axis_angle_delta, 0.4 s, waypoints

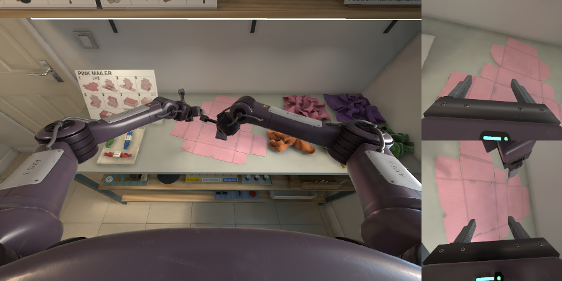R 598 -49 1004, 59 5 -80, 79 -23 57, 73. L 729 88 973, 68 -19 -71, -8 -98 18, 89. Base. Head 0 54. Camera 131 0 1561, 58 0 -82, 0 -100 0

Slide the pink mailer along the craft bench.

right position: 0.7 0.3 -5.3; rotation: -0.48 -0.88 0.02 0.3; gripper: 3.3
left position: 0.2 -0.1 -4.0; rotation: -0.08 0.48 -0.87 0.3; gripper: 2.7
base: 0.0 0.0 0.0
